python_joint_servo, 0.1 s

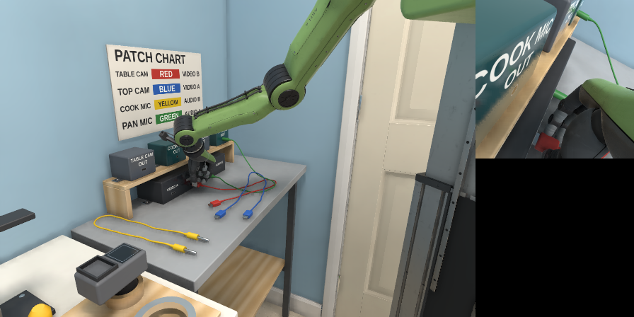R joints 12 34 53 -83 128, 353 -563 832, 13 -9 -99, -73 -68 -3, 15, tips 15 31 124, 24 61 125, 7 62 125, -10 43 56. Torso joints 869. Base. Camera 492 298 1174, -29 -91 -29, -95 31 -1
arm.servo_j([0.205, 0.585, 0.930, -1.450, 2.232])
arm.gripper.move(0.015)
arm.move_thumb(0.015, 0.031, 0.124)
arm.move_index(0.024, 0.061, 0.125)
arm.move_middle(0.007, 0.062, 0.125)
arm.move_ring(-0.010, 0.043, 0.056)
torso.move(0.869)
base.move(0.000, 0.000, 0.000)

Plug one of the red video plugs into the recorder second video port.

arm.servo_j([0.229, 0.586, 0.894, -1.432, 2.220])
arm.gripper.move(0.000)
arm.move_thumb(0.017, 0.046, 0.120)
arm.move_index(0.022, 0.053, 0.122)
arm.move_middle(0.006, 0.054, 0.122)
